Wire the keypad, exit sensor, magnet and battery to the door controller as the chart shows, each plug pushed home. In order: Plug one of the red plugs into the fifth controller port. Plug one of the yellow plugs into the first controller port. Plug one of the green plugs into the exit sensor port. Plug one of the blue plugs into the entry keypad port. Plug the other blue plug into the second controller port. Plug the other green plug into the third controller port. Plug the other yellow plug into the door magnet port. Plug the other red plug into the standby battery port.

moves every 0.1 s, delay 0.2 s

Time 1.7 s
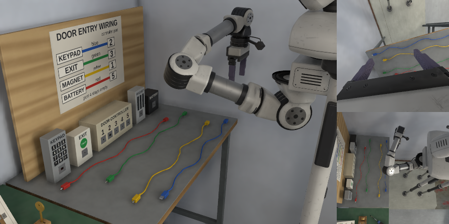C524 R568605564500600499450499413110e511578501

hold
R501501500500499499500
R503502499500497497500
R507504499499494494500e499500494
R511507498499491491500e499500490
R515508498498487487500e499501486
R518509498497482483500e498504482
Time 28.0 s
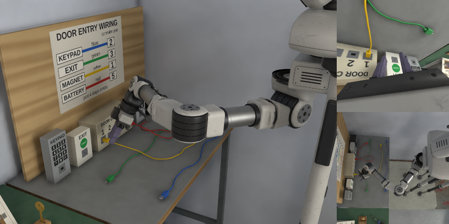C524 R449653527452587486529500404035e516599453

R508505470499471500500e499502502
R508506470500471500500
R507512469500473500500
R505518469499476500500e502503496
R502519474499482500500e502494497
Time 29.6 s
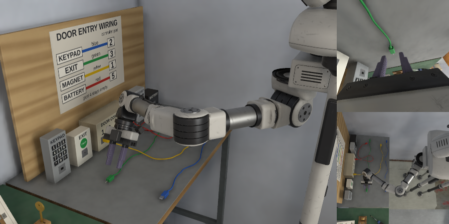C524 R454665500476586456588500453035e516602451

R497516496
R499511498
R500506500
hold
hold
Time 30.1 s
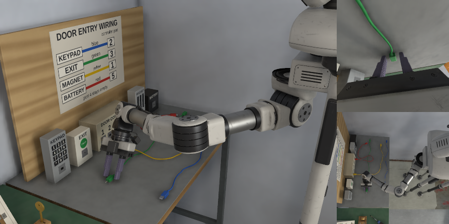C524 R452673498477586455589500455035e516607451

R500502500500500499465
hold
hold
hold
hold
R501502499500500500500
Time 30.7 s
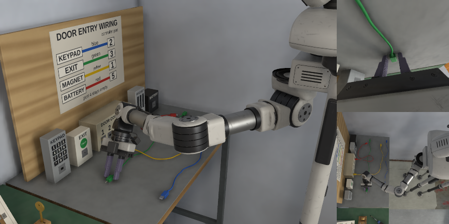C524 R451673498478586455589500455016e516607451

R501502499
hold
hold
R500490500500501499500
R499480501500504499500
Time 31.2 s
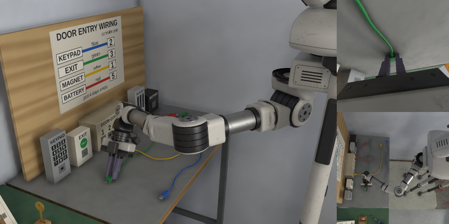C524 R452673498477586455589500455015e516607451

R496478504500512500500
R493485508500521500500e505488491
R491489510500526500500e506486490
R491490511500527500500
R491490512500528500500
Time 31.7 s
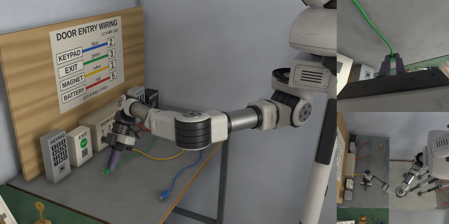C524 R449664501465586464571499429015e518601448

R490490512501528500500
R490491512501528500500e508495488
R490491512500528500500e507494490
R490492513500528500500e508496489
R490494513500528499500e507500490
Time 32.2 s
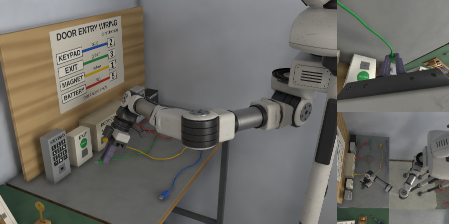C524 R444659507452586484532500405015e522597442

R489495513500529499500e505501493
R489495513500528500500e504503494
R489496513501528500500e503506495
R490498514501527500500e501506498
R490506513500522500500
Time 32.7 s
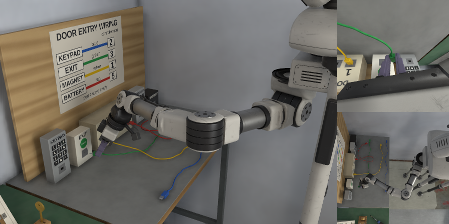C524 R438656514451586510481500402015e525598438

R492515512500517500500
R494519509500511500500
R496519505500506500500
R497512503
R499505501500501500500
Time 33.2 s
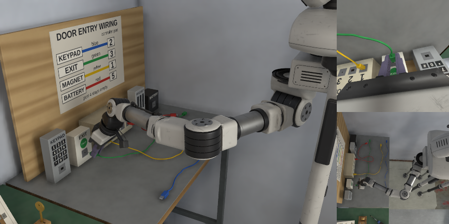C524 R434663519455586523454500411015e523605440

R500501500
hold
hold
R500499503
R499499506
R497499506
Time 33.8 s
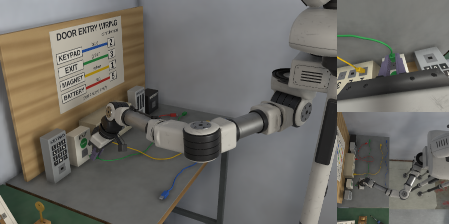C524 R434664520455586523454500411015e523606441

R496499505
R496499504
R495500503
R494500503
R494500503
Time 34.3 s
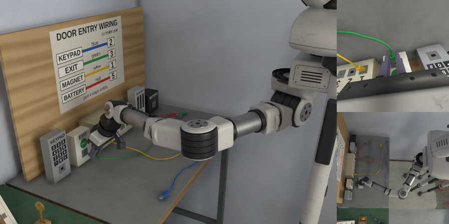C524 R432664523455586523454500411015e521606443

R494500503
R493500503
R492500504
R491500504
R491500504
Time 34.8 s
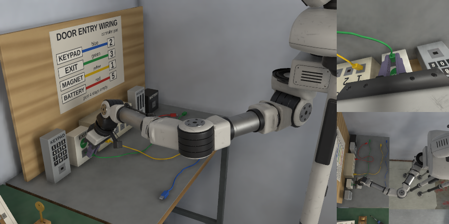C524 R429664524456587523454500411015e519607446

R490501505
R492500504
hold
hold
R497500501
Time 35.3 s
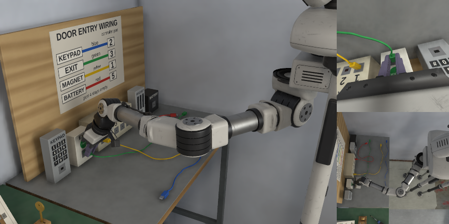C524 R428664525457587522454500411015e518607448

R501500499
R502500499
R502500499
hold
hold
R502500499500500499517
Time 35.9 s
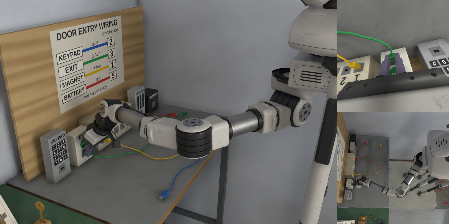C524 R428664525455586523454500411015e518607447

hold
hold
hold
hold
hold
hold
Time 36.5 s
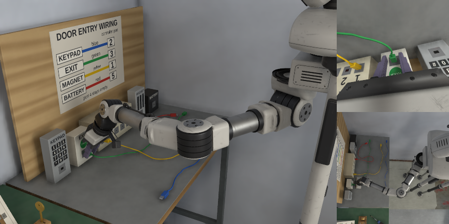C524 R428664524456587523454500411032e519607447

hold
R504489497500498500500
R511478493500496500500
R525478485500487501500e512480481
R538485478500478501503e516479477
R545490473499473500500e519482475
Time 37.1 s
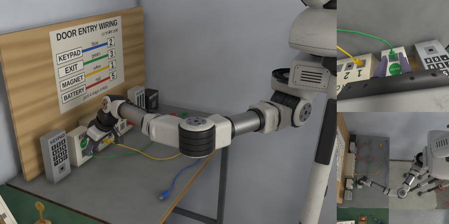C524 R436657520452586517466500406032e521603442

R548491471500471500500e518484479
R549493471500469500500e517487481
R549495471500469500500e515488485
R549497471500469500500e513490488
R550498470500470500500e513494488
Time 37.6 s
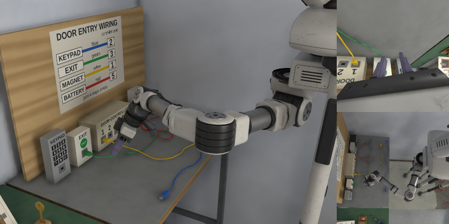C524 R459653507450586493513500401035e531595431

R550500471500470499500e511496490
R550503471500469499500e510498491
R549505471500469499500e510498492
R548506471499470499500e511486492
R544512471499472499500e511476495
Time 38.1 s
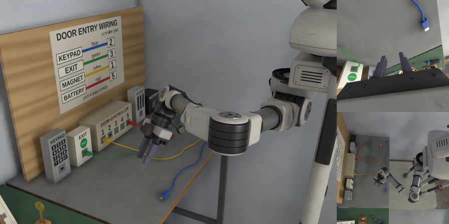C524 R487654490463587467567501426035e538592425

R538518472500475500500e511480497
R527520478500480500500e508494495
R516517485500487499500e504504496
R507510492500494499500
R502504497
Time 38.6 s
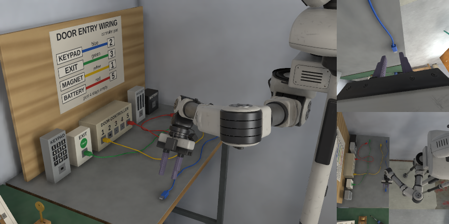C524 R502662479476586456588500453035e543586422

R501501499500499500500
hold
R500500500
hold
R499501500e501503501
R496508497e501508500
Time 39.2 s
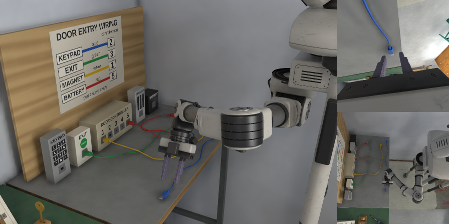C524 R502663478477587455589500455035e543587422

R494515494
R493518493
R494519494
R496516496
R499512498
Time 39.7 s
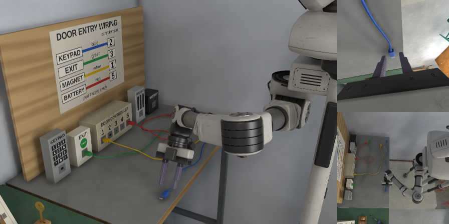C524 R500669476478587455589500455035e543592421

R500506499
hold
hold
R500501500500500499465
hold
hold
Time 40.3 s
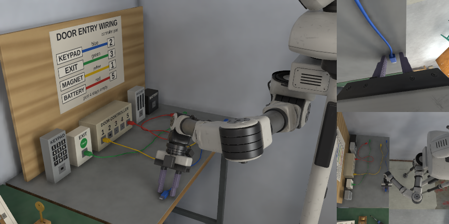C524 R499673475478586455589500455035e543594421

hold
hold
hold
hold
hold
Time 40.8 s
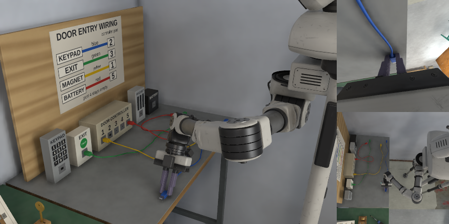C524 R499673475478587455589500455015e543594421

hold
hold
R498490500500501500500
R493480501500504500500e504485500
R480479504500512500500e502482503
R468485508500520500500
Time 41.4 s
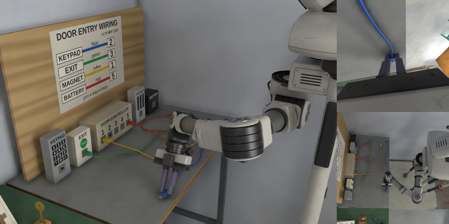C524 R498669475477587456588500453015e544591421

R459488510500526500500
R457489511500528500500
R456490511500529500500e502494500
R455490511500529500500e501496500
R453490511500529500500e499498501
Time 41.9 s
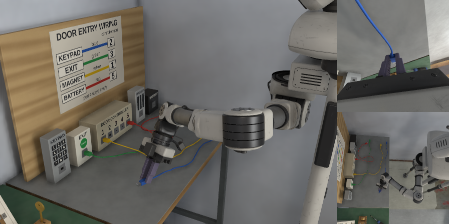C524 R478662480460587470559499419015e544587422

R452492512501529500500e497501502
R451493512501529500500e494506503
R450493512501528500500e490508506
R449494513500528500500e486509509
R448496514500529500500e481514513
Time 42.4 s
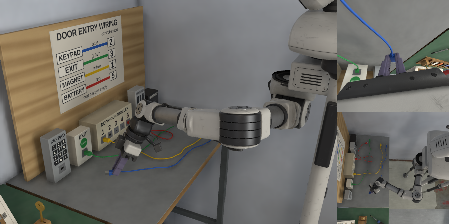C524 R450657487451587497506500400015e541588424

R448497513501528500500e478518516
R450498512501527500500
R458506509501522501500
R468515506500517501500
R480520503500510500500
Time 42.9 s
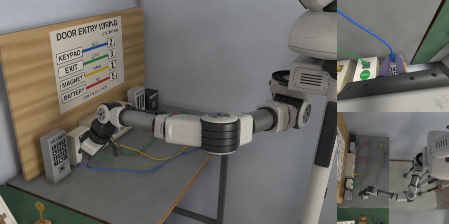C524 R425657493454587520461500408015e530598432

R489519500500505500500
R495513499500502500500
hold
R500502500
hold
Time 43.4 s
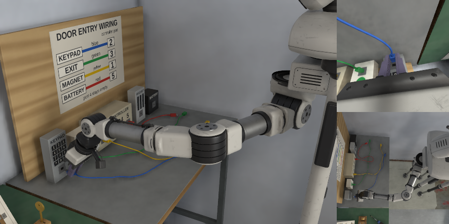C524 R420664493456587523454500411015e526605436

hold
hold
R500499503
R499498506
R498498507e496496505
R497499505e496496505
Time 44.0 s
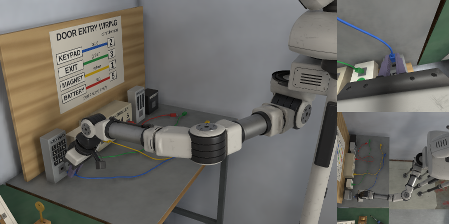C524 R420664494456587523454500411015e525605437

R496500504
R494501503
R494500503
R494500503
R494500504
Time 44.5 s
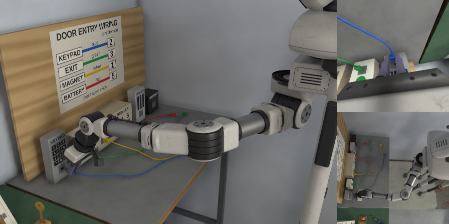C524 R418664496456587523454500411015e523604440

R493500504
R493500504
R492500505
R491500505
R490501506
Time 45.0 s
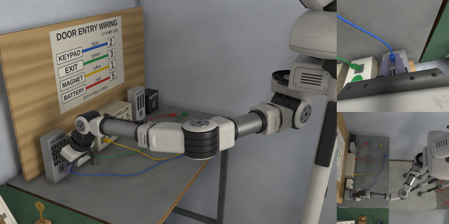C524 R415663497456587522454500411015e521605443

hold
R493501504501500502500
hold
hold
R498500502
R501501500
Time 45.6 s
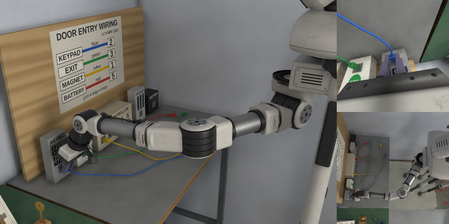C524 R414663498457587522454500411015e520606444

R502500500
R502500500
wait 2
R502500500500500499517
hold
R502500500
hold
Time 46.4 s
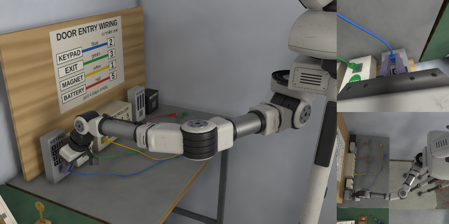C524 R414664498455586523455500411015e521606443

hold
hold
hold
hold
R506488500500501500500e504489495
R514478502500504500500
